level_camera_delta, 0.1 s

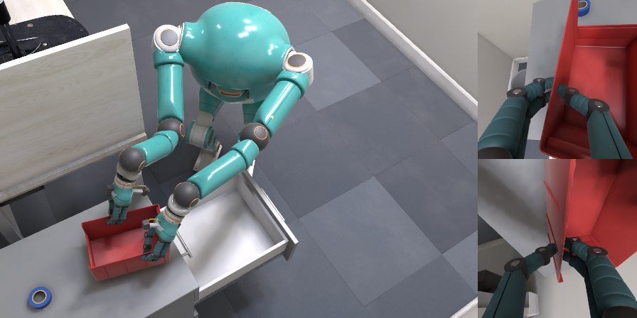R -281 1311 630, -30 89 -35, 39 -22 -89, 0, tips 0 -8 144, 12 6 146, -12 6 146. L -163 1311 517, -47 75 -46, -46 23 86, 0, tips 0 7 144, 12 -7 146, -12 -7 146. Camera 1711, 7 83 55, 100 -8 0

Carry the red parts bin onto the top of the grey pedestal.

R500505500500500500500t500522487i500481490m500481490 L501506499500500500500t500477486i500521489m500519490
